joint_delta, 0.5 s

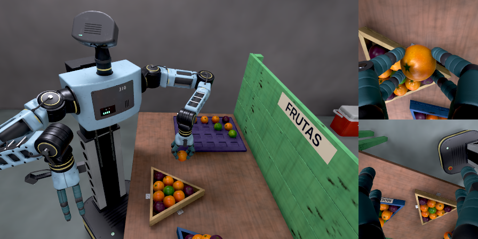R joints 66 70 -43 116 93 -115 -119, 402 -317 324, 0 0 -100, -96 29 0, 112, tips 19 -66 131, 19 66 131, -19 66 131, -19 -66 131. L joints 83 60 -94 126 -99 84 118, 376 192 163, 0 0 -100, 63 77 0, 33, tips 19 25 131, 19 -25 131, -19 -26 131, -19 26 131. Torso joints 754. Base. Camera 891 -398 928, -56 59 -58, 68 73 8

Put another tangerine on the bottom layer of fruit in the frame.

R500501501501502500500500 L515209509288524513572485t500495499i500508498m500509498r500491498 B500500500
